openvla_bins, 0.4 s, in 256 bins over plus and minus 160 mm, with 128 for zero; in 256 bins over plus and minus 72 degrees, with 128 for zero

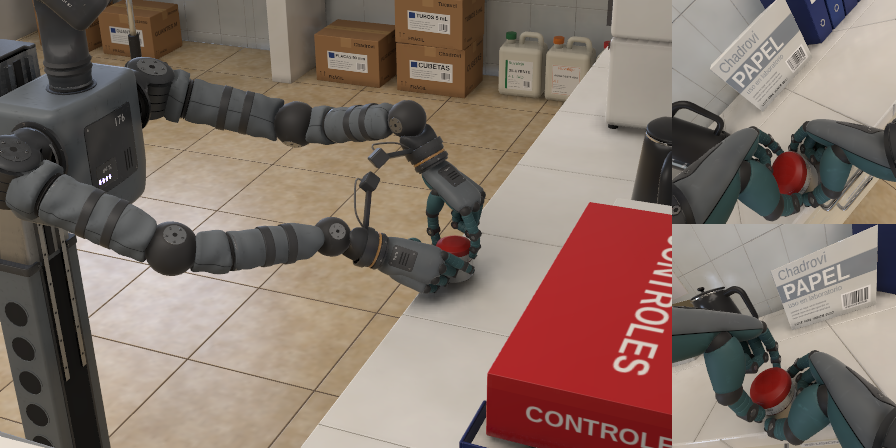R 192 66 1852, 60 17 78, 74 26 -63, 37, tips 16 11 124, 15 80 125, 6 45 63, -10 43 56, -22 42 51. L 195 35 1846, 5 88 47, -76 -27 59, 36, tips 16 -12 124, 14 -82 125, 6 -44 65, -10 -41 58, -21 -41 53. Camera 952, -5 -88 -46

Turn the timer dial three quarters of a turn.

128 128 128 128 128 128 59 128 128 128 128 128 128 128 128 128 128 128 128 128 128 128 129 128 128 130 160 144 56 128 128 128 128 128 128 128 128 126 128 127 127 128 127 127
